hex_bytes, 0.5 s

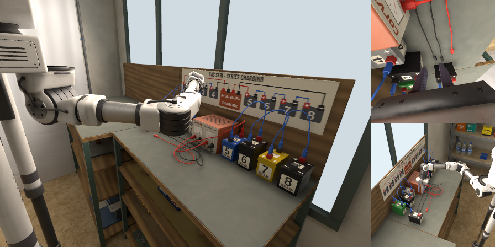R -27 269 896, -33 87 37, -74 0 -67, 29. Base. Camera 410, 1 33 94, 100 -4 0

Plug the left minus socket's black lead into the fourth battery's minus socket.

7B37F2C0391A47E959BB7800800800
